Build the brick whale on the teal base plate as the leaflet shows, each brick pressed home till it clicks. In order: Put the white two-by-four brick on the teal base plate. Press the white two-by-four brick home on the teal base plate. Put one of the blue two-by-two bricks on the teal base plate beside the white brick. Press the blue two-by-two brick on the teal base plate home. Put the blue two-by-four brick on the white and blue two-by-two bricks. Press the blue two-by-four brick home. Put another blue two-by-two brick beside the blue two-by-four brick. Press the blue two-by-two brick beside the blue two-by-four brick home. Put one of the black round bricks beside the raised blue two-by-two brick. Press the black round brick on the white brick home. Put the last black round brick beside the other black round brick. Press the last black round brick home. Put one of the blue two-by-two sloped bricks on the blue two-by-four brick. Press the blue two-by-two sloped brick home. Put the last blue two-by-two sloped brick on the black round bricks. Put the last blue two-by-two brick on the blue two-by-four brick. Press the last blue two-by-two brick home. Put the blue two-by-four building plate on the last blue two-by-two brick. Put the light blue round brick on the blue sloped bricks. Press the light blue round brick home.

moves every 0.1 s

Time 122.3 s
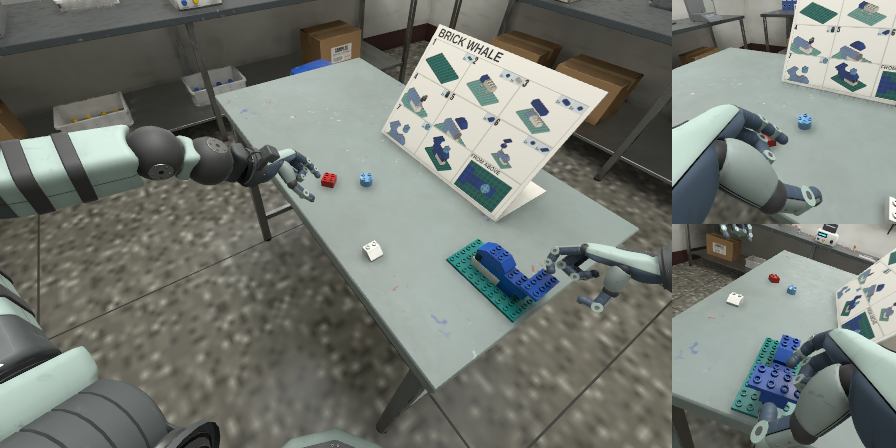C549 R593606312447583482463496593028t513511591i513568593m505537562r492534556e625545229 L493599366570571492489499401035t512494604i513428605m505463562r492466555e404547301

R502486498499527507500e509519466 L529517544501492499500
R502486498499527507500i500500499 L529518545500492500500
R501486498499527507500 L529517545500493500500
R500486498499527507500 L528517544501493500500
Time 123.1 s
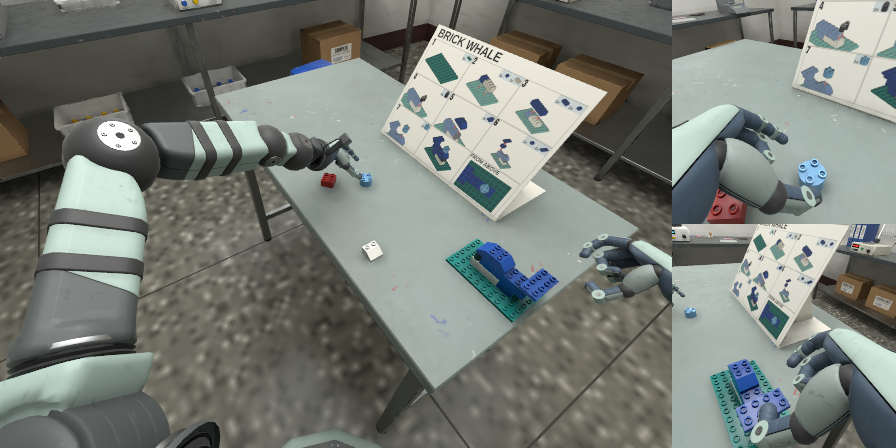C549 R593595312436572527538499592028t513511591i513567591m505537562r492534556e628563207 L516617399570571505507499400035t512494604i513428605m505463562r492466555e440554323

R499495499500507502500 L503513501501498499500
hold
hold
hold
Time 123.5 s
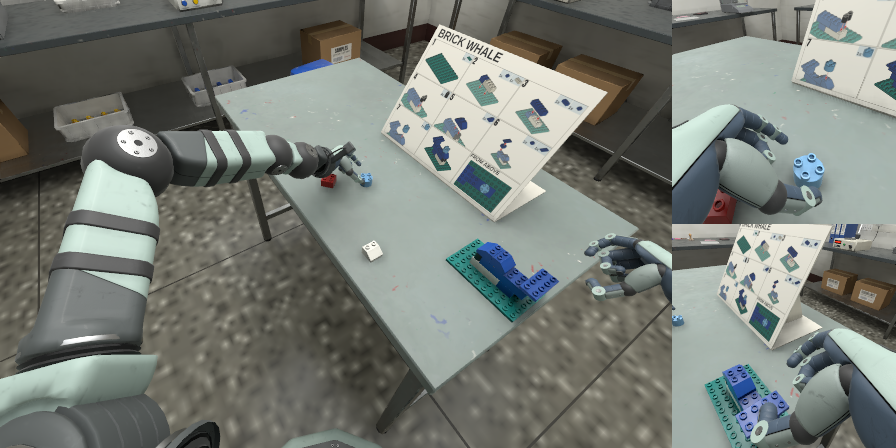C549 R594594313436570531544500590028t513511591i513567591m505537562r492534556e628563207 L517620400571571506509500400035t512494604i513428605m505463562r492466555e442556324

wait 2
R498499499 L498499500
L497499500
R498499499
hold
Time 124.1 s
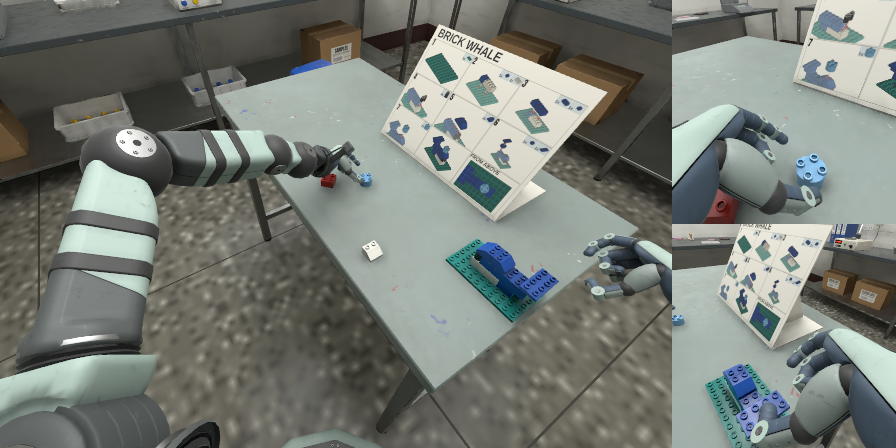C549 R593594313436570531544500590028t513511591i513567591m505537562r492534556e628563207 L517620400571571506509500400035t512494604i513428605m505463562r492466555e442556324

hold
hold
L503505501t500495500i500504500
L507511502t500494500i500505500
L508512501t500494500i500505500
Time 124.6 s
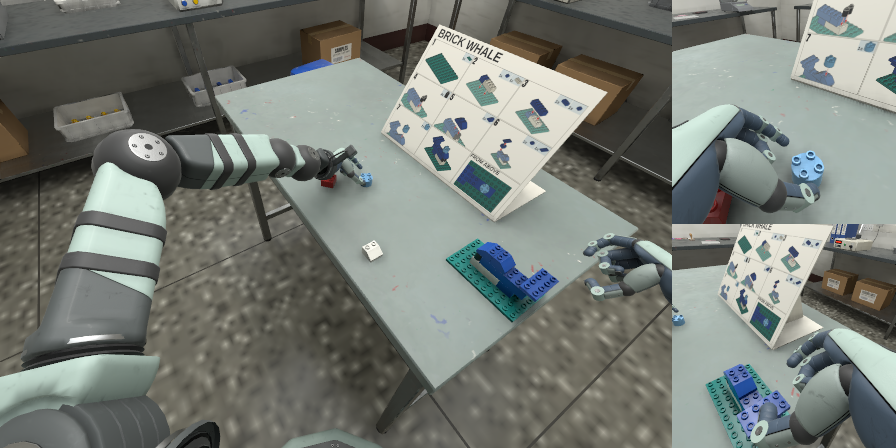C549 R593594313436570531544500590028t513511591i513567591m505537562r492534556e628563207 L519623401570571506509500400029t513489604i513432605m505463562r492466555e443558325

L507509500t500495500i500505500
L504506500t500496500i500505500
L502504500t500497500i500505500
L501502499t500496500i500505500
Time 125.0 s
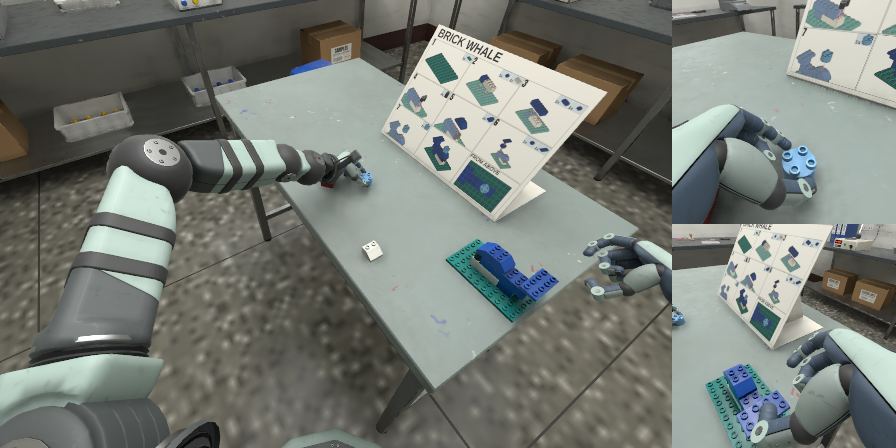C549 R593594313436570531544500590028t513511591i513567591m505537562r492534556e628563207 L521626401571571506509500400022t513485604i513438605m505463562r492466555e446560325

Li500505500
Lt500496500i500505500
Lt500496500i500505500
Lt500499500i500501500
Lt500495499i500505499m500500499r500500499
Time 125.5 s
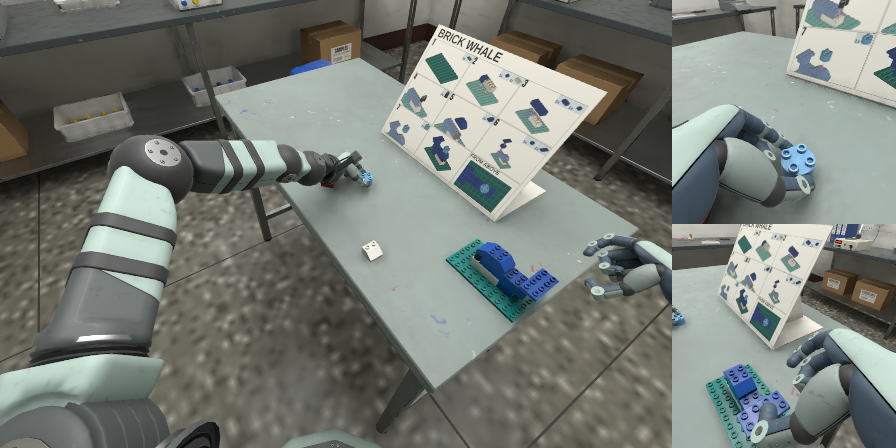C549 R593594313436570531544500590028t513511591i513567591m505537562r492534556e628563207 L521626401571571506509500400018t513483605i513441606m505463562r492466555e446560325

L499497499t500494499i501507498m500500497r500500497
L500487498500502500500t500492499i501508498
L503477495500506500500m500500497
L514476481500511500500m500500497r500500498
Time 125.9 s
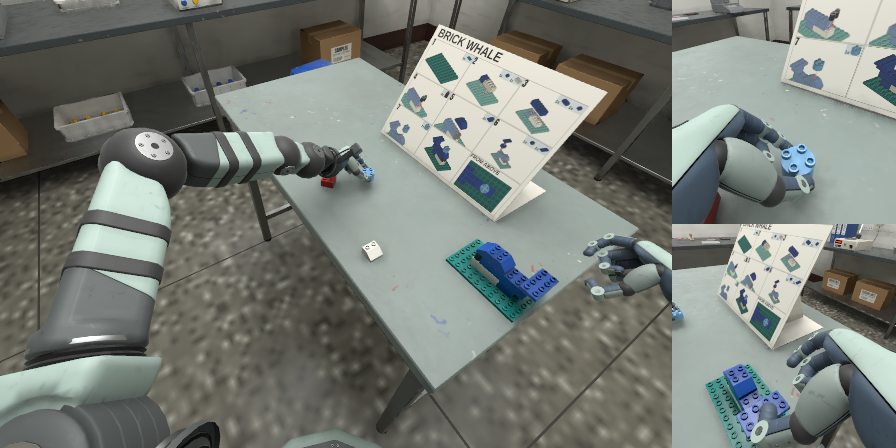C549 R593594312436570531544500590028t513511591i513567591m505537562r492534556e628563207 L522621400571571504505500400017t512482605i513442605m505463559r492466553e445557325

L527481467500516500500r500500498e500490498
L534485459500519500500m500500497r500500498
L536487457500519500500
L537487456500519500500m500500498r500499498
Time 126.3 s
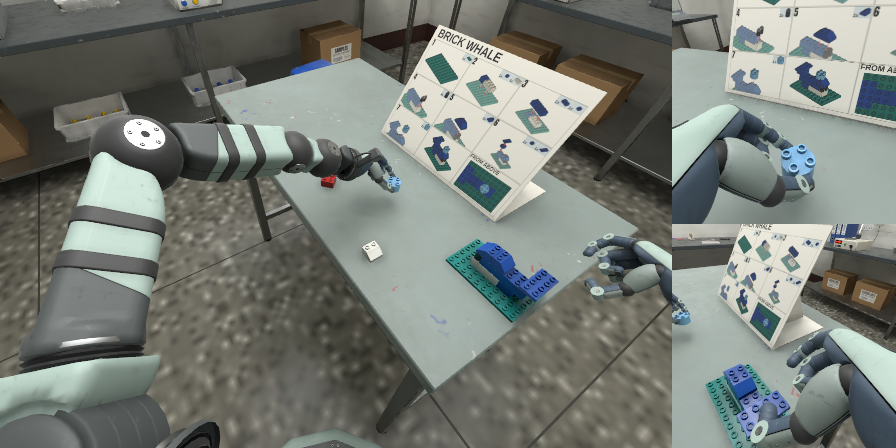C549 R593594313436570531544500590028t513511591i513567591m505537562r492534556e628563207 L537614382569571484477500403017t512482605i513442605m505463556r492466550e446553324

L537487455500519499500
L536487455500519499500
L536488456500519500500
L536487456500519500500
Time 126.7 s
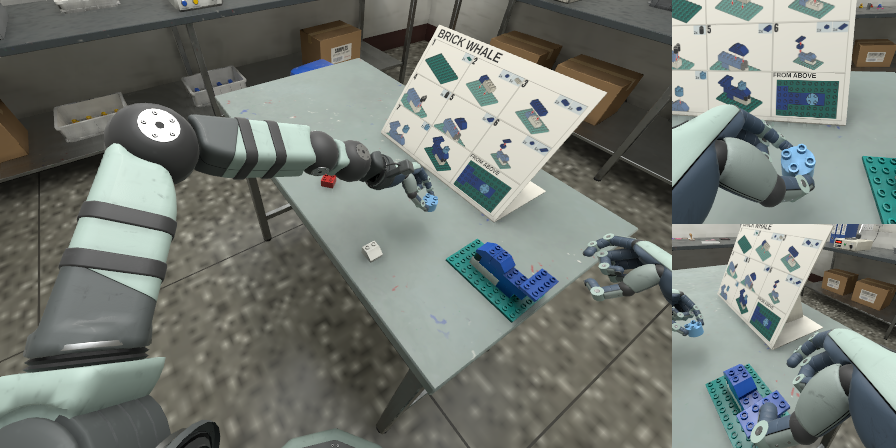C549 R593594313436570531544500590028t513511591i513567591m505537562r492534556e628563207 L551610365563571468454500411016t512482605i513442605m505463555r492465549e452549323

L536487457500519500500
L536487456500519500500
L537487456500519500500
L536489457500519500500
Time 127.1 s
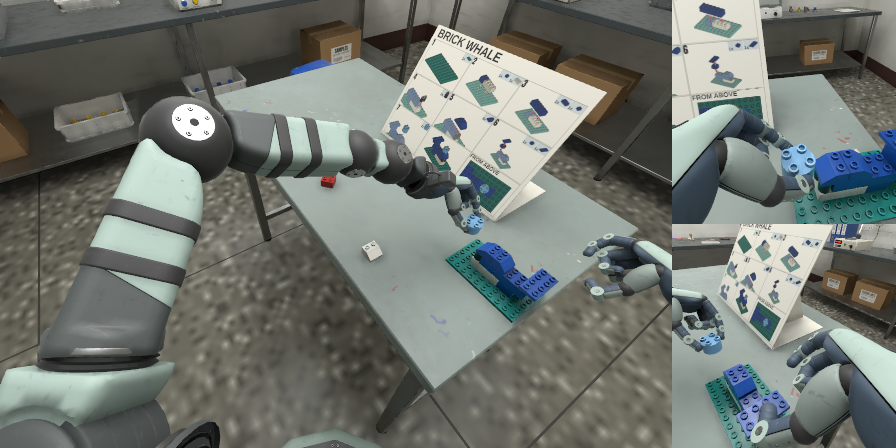C549 R593594313436570531544500590028t513511591i513567591m505537562r492534556e628563207 L568604344550571450429500430016t512482605i513442605m505463555r492465549e463546322

L534492460500518499500
L522502473499515499500
L509512488499511500500
L501511498500506499500
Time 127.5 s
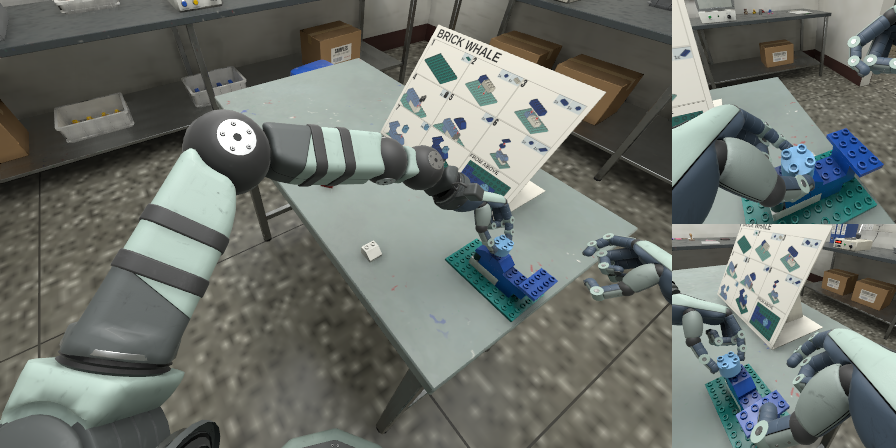C549 R593594313436570531544500590028t513511591i513567591m505537562r492534556e628563207 L576605335540570441417500444016t512482605i513442605m505463555r492465549e473549321

hold
hold
hold
L502503503499500501500
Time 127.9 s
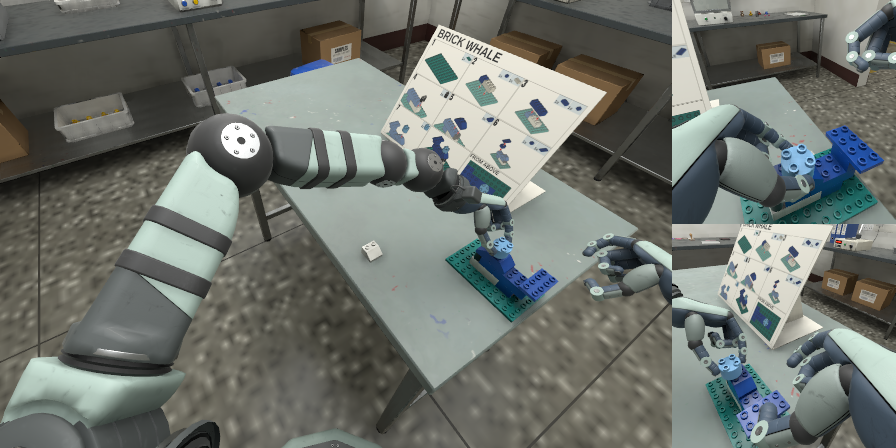C549 R593594313436570531544500590028t513511591i513567591m505537562r492534556e628563207 L577607335539570441416501446016t512482605i513442605m505463555r492465549e474551321

L505506506499500502500t502492499m500499499r500499499
R499500500 L504507504
L501504501
L499503499
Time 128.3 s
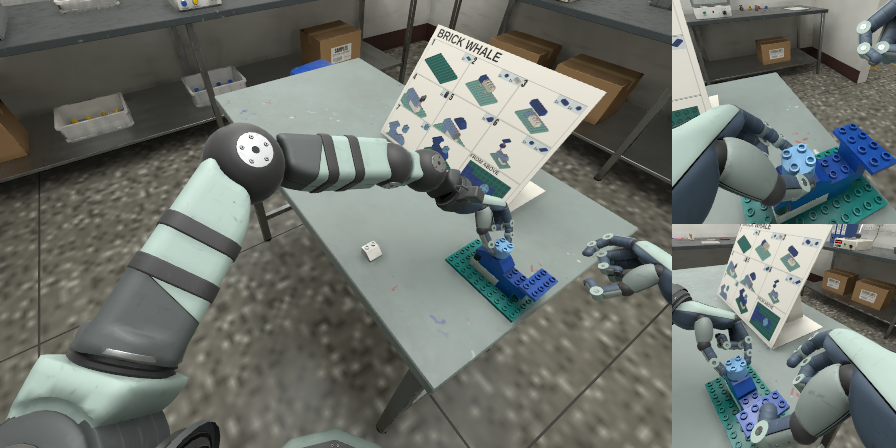C549 R593594313436570531544500590028t513511591i513567591m505537562r492534556e628563207 L578609336538570440416498446017t514482605i513442605m505462554r492464548e477553321

L499503499
L499503499
Lt500492498
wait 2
L498500499t499494499i500505499
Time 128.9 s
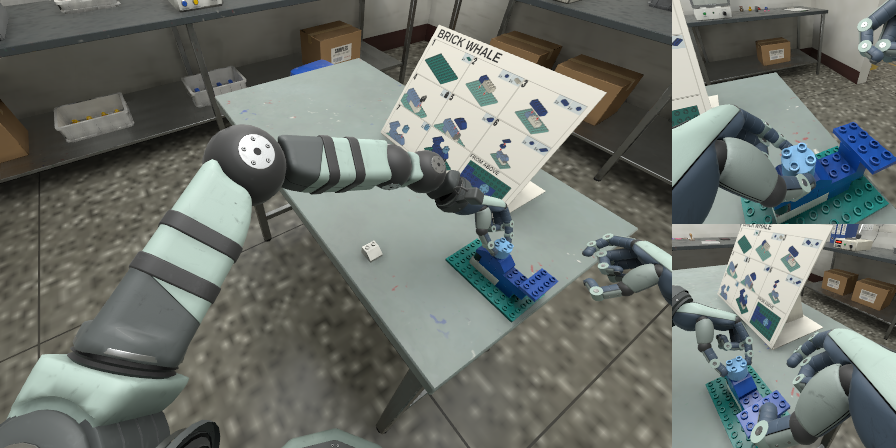C549 R593594313436570531544500590028t513511591i513567591m505537562r492534556e628563207 L578610337538570440416499446017t514482604i513442605m505462554r492464548e477554321

L498499499t500498500i500502500
Lt500501500i500499500
L499498499
L499494499t500501500
L498489499t500501500i500499500
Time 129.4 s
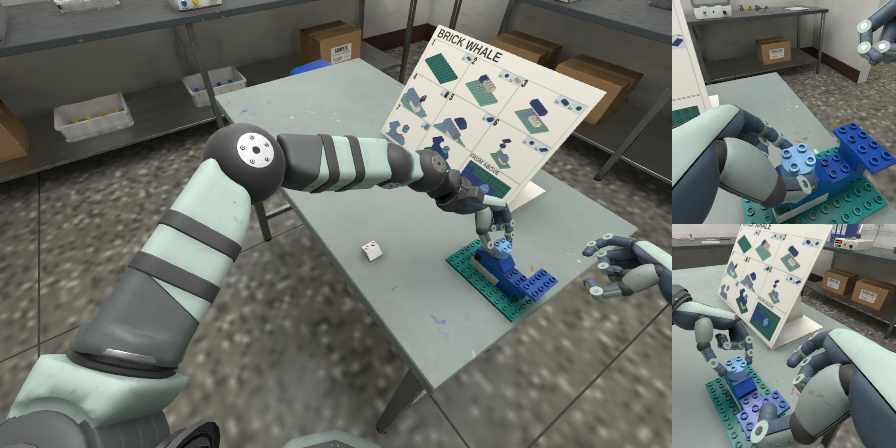C549 R593594313436570531544500590028t513511591i513567591m505537562r492534556e628563207 L578609336538570440416498446019t514483605i513441605m505462554r492464548e477553321

L496487497500500500500t500503500i500497500
L494489495t500506500i500493500m500501502r500501502
L490493492m500500505r500501504
L486497489t499503500m500500505r500501505e486496503
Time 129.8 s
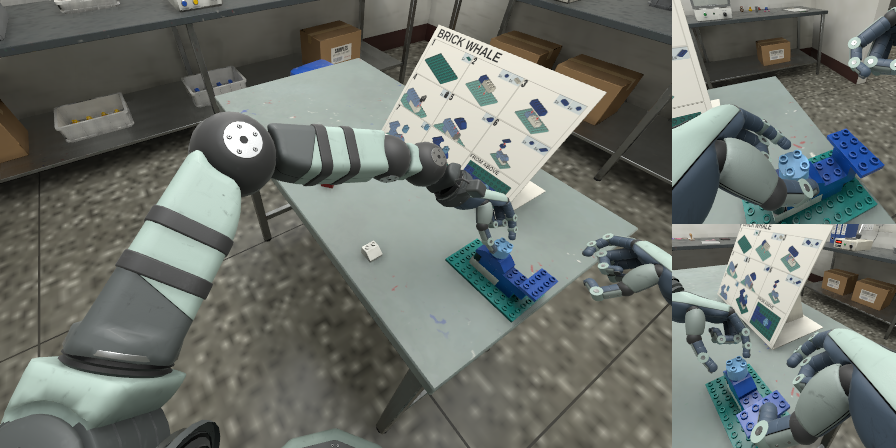C549 R593594313436570531544500590028t513511591i513567591m505537562r492534556e628563207 L576605335538570440416498446026t514488605i513435605m505463556r492465550e474549321

L488499491i500498500m500500505r500501505
L493500494m500501504
L497500497
Lr500500501
